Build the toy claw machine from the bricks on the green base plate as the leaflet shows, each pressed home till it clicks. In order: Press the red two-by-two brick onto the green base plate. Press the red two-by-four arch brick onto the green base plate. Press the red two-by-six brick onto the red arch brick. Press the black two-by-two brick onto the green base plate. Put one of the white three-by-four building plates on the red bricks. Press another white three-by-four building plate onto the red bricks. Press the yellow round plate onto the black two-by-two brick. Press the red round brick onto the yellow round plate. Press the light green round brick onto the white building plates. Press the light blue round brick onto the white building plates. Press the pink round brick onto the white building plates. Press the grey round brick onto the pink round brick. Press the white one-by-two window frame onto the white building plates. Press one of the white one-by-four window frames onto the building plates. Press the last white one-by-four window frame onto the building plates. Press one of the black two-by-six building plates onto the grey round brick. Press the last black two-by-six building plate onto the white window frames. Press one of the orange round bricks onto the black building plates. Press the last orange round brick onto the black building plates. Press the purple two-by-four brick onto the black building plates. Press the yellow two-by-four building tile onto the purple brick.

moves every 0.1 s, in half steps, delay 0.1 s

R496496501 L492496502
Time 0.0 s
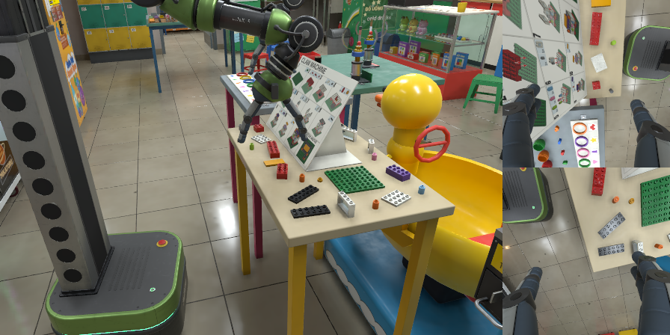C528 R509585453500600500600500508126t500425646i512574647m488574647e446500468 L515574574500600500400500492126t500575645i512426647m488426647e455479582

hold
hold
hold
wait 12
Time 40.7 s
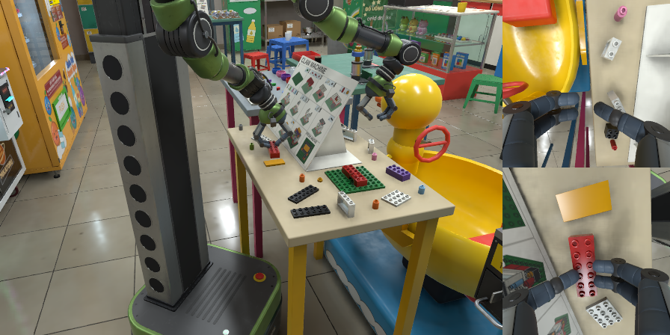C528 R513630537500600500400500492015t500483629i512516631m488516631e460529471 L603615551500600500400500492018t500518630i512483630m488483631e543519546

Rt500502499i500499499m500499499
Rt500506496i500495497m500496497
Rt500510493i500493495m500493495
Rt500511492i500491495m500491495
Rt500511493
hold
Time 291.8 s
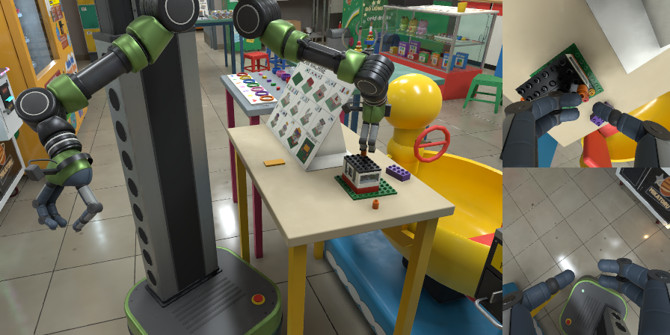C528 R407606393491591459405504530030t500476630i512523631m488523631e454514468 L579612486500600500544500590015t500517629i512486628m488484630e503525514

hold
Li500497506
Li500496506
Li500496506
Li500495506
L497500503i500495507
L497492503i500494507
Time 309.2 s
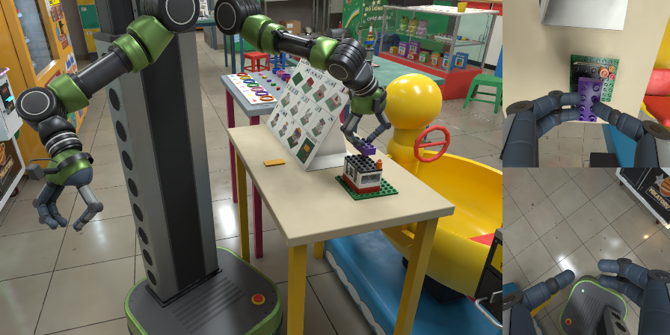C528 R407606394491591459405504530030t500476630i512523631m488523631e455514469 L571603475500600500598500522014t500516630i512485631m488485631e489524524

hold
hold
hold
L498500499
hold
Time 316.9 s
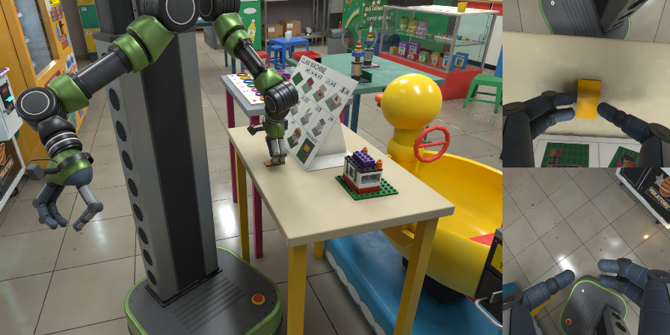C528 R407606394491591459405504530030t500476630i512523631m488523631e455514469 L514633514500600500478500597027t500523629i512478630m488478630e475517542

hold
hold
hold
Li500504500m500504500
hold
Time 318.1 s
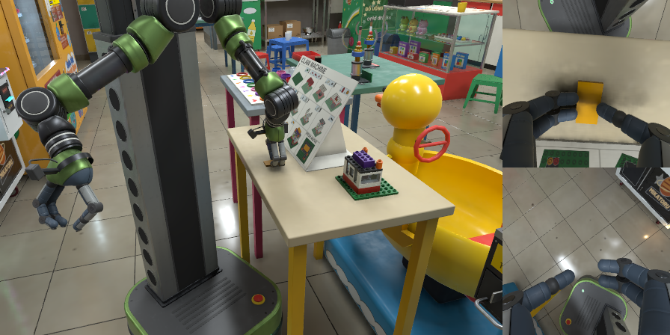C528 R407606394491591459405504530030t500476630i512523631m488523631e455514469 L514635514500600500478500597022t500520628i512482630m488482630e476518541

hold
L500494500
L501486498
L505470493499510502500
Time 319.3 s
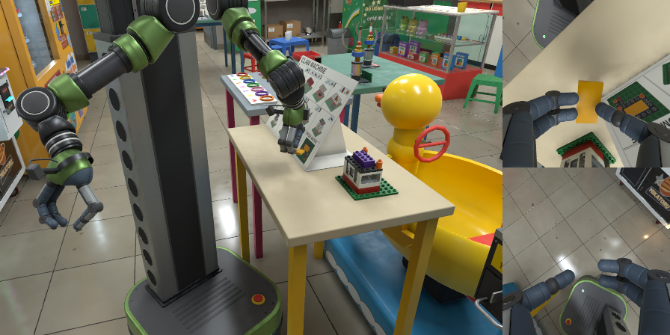C528 R407606394491591459405504530030t500476630i512523631m488523631e455514469 L528615495496600497555505583021t500520629i512482630m488482630e481517547

L638444421505580493500
L648460440502566494500
L648478453500556496500
L625500466500544496500
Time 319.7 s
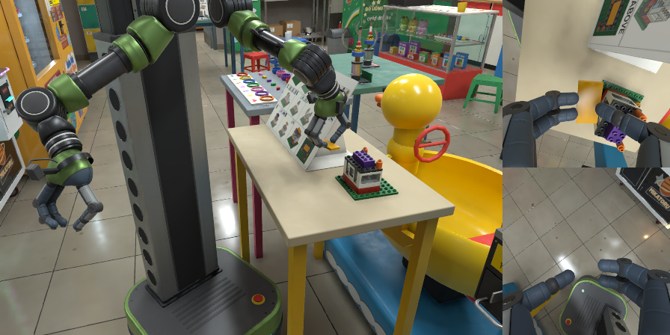C528 R407606394491591459405504530030t500476630i512523631m488523631e455514468 L551604480498600500590501544021t500520629i512482630m488482630e484521535

L598516474499532497500
L557524486499520497500
L526524495
L504516500t500496498i500502500m500502500
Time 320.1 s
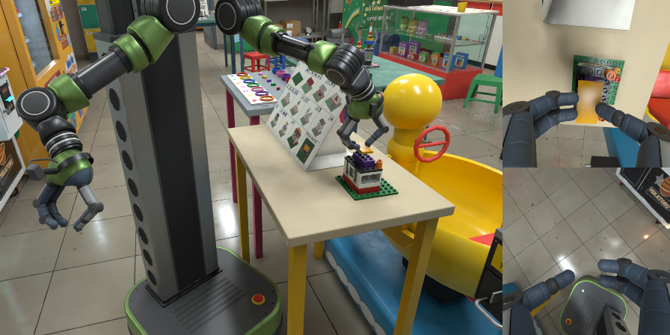C528 R408606394491591459405504530030t500476630i512523631m488523631e455514468 L571606475500600500598500521021t500520629i512482630m488482630e490524523

hold
hold
hold
hold
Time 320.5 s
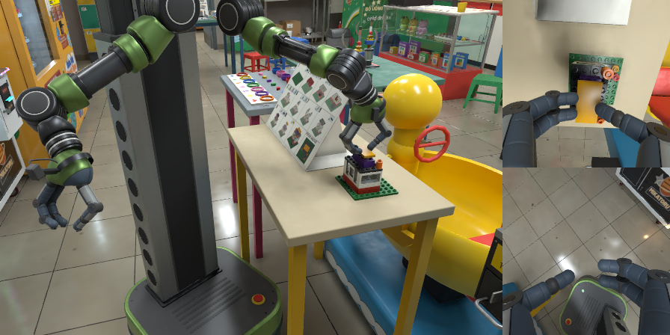C528 R407606394491591459405504530030t500476630i512523631m488523631e455514469 L571608475500600500598500521021t500520629i512482631m488482631e491524523

hold
hold
L499504502
L501506503
L502510501
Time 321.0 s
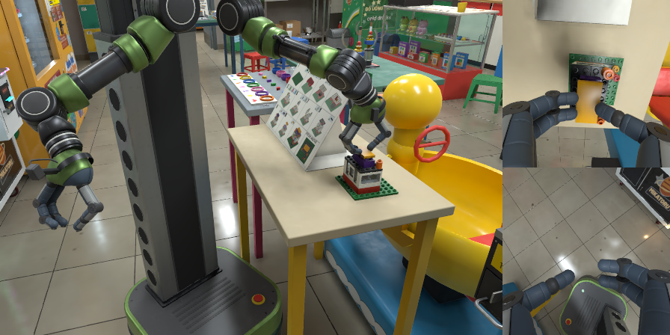C528 R407606394491591459405504530030t500476630i512523631m488523631e455514469 L571608475500600500598500521021t500520629i512482631m488482631e491524523

L500510500
hold
hold
hold
hold
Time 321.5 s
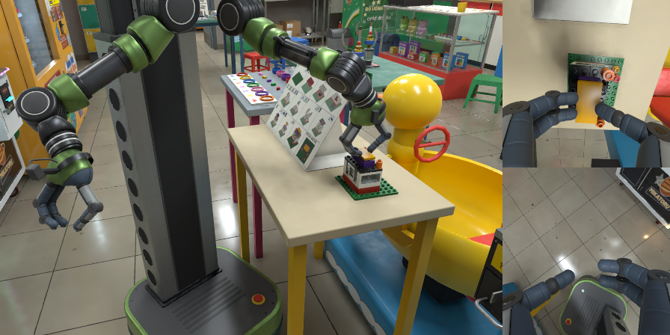C528 R407606394491591459405504530030t500476630i512523631m488523631e455514469 L571610475500600500598500521021t500520628i512482631m488482631e491524523

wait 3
L498510499
L498516499
L497522501
L497528501
L499534502t500498500i500503499m500504499
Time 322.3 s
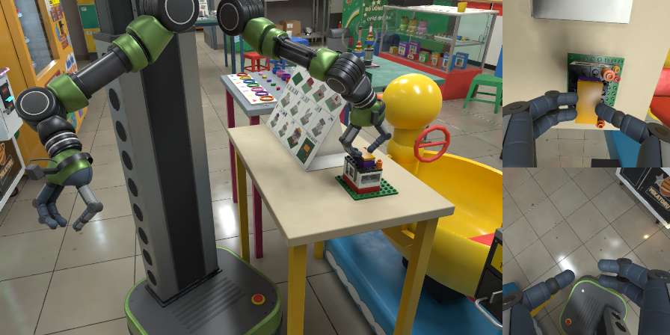C528 R407606394491591459405504530030t500476630i512523631m488523631e455514469 L571610475501600500598499521021t500520628i512482630m488482630e492524522

L499534502
L497534501
hold
hold
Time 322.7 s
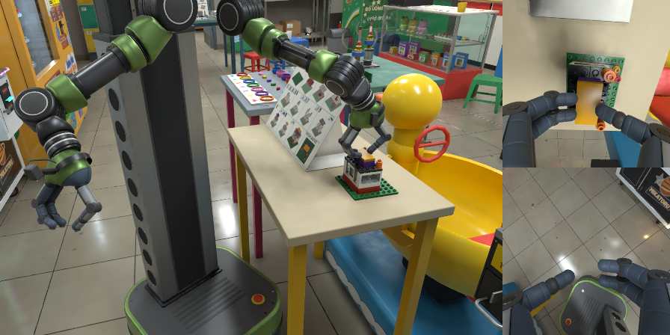C528 R407606394491591459405504530030t500476630i512523631m488523631e454514468 L571611475502600500598498521022t500520626i512481629m488481629e492524522

hold
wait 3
L499524502t500499501i500502500m500502500
L499516502t500499500i500501500m500501500
L499508502t500499500
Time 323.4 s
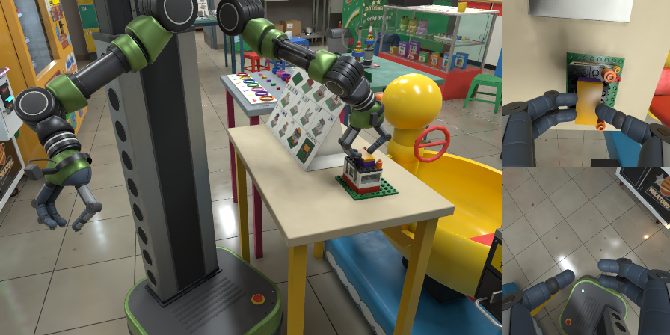C528 R407606394491591459405504530030t500476630i512523631m488523631e454514468 L571611475502600500598498521022t500520625i512481628m488481629e492525522

L497500501t500500501
L498492499m500501501
L498484499
L500474500
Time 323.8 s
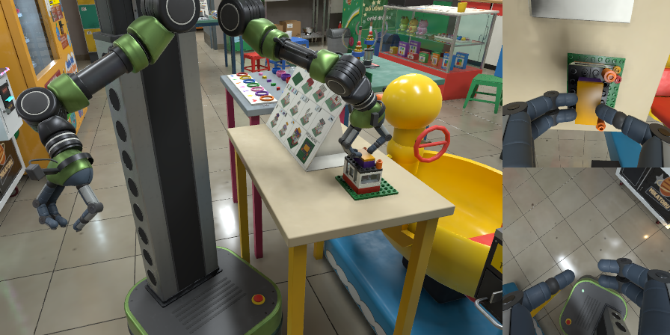C528 R408606394491591459405504530030t500476630i512523631m488523631e455514469 L571611475500600500598500521022t500520626i512481629m488481629e491525523

L497464501t500504500i500495500m500495500
L491452505t500514507i500485505m500485504
L484440509t500514509i500482509m500482509
L467428519t500512508i500486508m500486508
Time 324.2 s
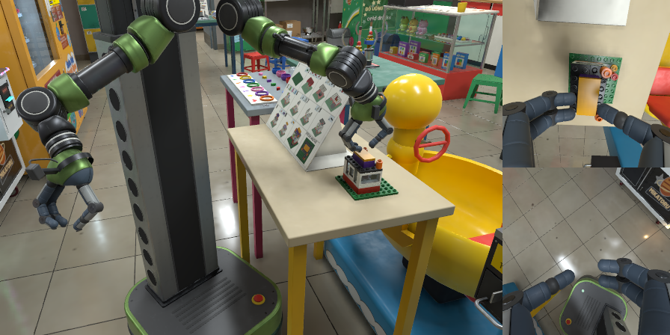C528 R407606394491591459405504530030t500476630i512523631m488523631e455514469 L571605475500600500598500521031t500525628i512476630m488476630e490524524

L450420530t500508505i500493505
L436414537i500497502
L434414536
L442424533t500501501
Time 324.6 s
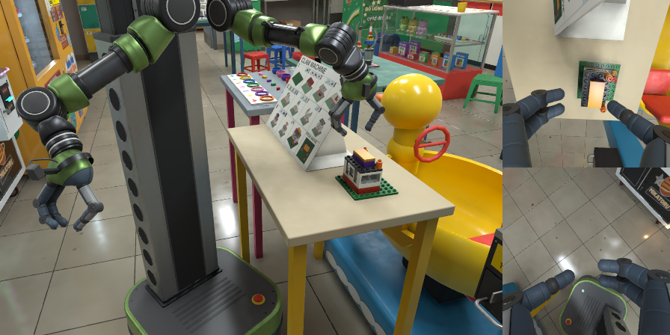C528 R407606394491591459405504530030t500476630i512523631m488523631e455514469 L562590480501600500598499521059t500538637i512462639m488463638e479521534

L453438527
L469458518
L481476510
L491490505
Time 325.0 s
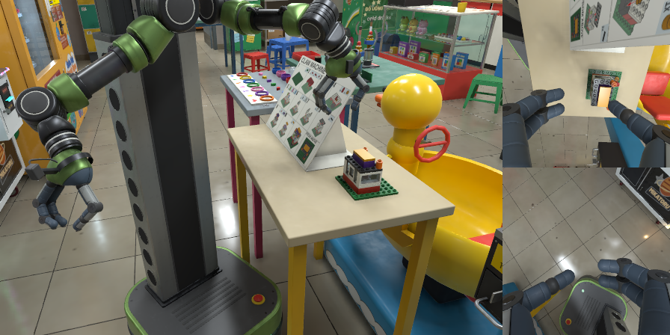C528 R407606394491591459405504530030t500476630i512523631m488523631e455514469 L555580484501600500598499521060t500539638i512462639m488463638e475518539

hold
hold
hold
hold
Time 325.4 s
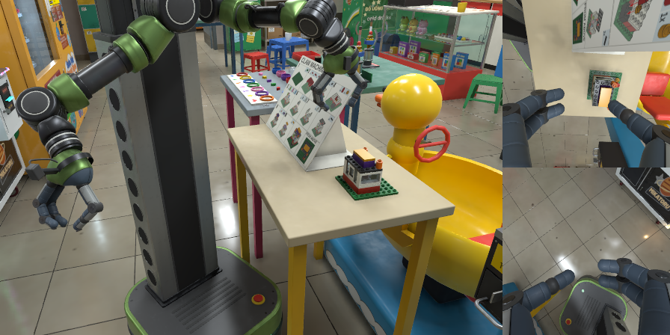C528 R407606394491591459405504530030t500476630i512523631m488523631e455514469 L554579485500600500598500521060t500539638i512462639m488463638e474517540

hold
hold
hold
hold
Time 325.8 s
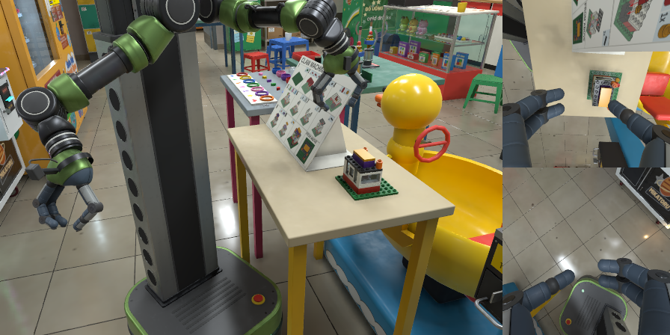C528 R407606394491591459405504530030t500476630i512523631m488523631e455514469 L554579485500600500598500521060t500539638i512462639m488463638e474518540

hold
hold
hold
hold
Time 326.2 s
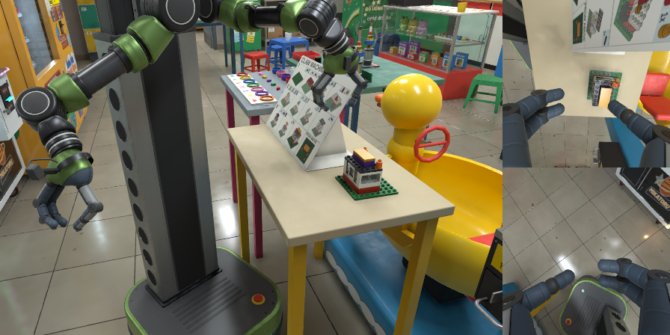C528 R407606394491591459405504530030t500476630i512523631m488523631e455514469 L554579485500600500598500521060t500539638i512462639m488463638e474518540

done
